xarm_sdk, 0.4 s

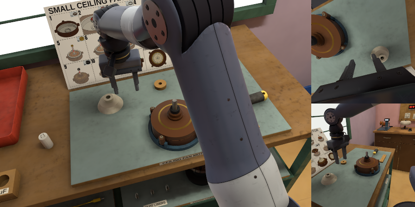R 579 -1 131, 0 -1 -100, 40 92 -1, 52. Base. Camera 22 190 674, 61 -31 -73, -53 -84 -8
arm.set_servo_cartesian([578.7, -1.2, 130.9, -179.6, 0.2, 156.6])
arm.set_gripper_position(403)
base.move(0.0, 0.0, 0.0)

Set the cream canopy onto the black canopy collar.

arm.set_servo_cartesian([646.8, 39.1, 87.2, -180.0, 0.4, 156.6])
